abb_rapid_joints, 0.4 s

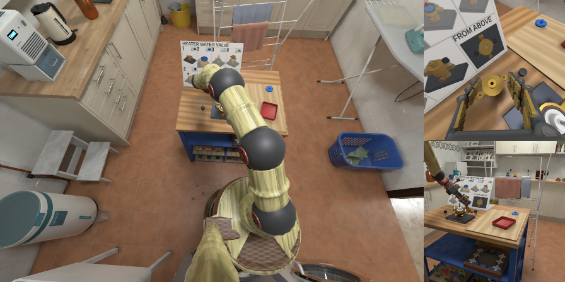R joints -22 46 33 57 -61 41 -68, 825 145 84, 48 -43 -77, -68 -74 -1, 67. Torso joints 308. Camera 43 195 956, 40 0 -91, 0 -100 0
MoveAbsJ [-21.7,46.4,33.4,56.6,-61.0,40.9,-68.2], vmax, fine, tool0;
g_MoveTo 67.2;
Set_torso [308.3];

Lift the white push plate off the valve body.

MoveAbsJ [-22.9,27.7,39.3,72.2,-63.0,40.8,-64.5], vmax, fine, tool0;
g_MoveTo 23.6;
